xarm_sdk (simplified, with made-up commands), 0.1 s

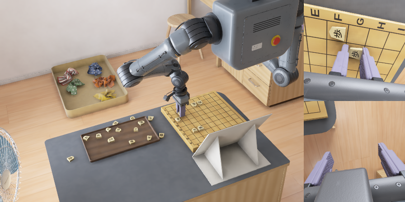R 376 -168 194, 25 21 -95, 97 -3 25, 94. L 246 206 45, 0 0 -100, 100 -7 0, 26. Base. Camera -1150 994 1305, 74 -33 -59, -45 -89 -7
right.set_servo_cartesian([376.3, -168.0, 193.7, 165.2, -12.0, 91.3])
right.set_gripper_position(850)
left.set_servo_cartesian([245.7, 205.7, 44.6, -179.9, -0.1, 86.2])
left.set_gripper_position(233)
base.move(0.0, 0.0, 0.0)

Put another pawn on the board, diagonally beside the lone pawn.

right.set_servo_cartesian([376.2, -168.1, 193.6, 165.2, -12.0, 91.3])
left.set_servo_cartesian([245.6, 205.8, 42.6, -180.3, 0.2, 86.3])
left.set_gripper_position(369)
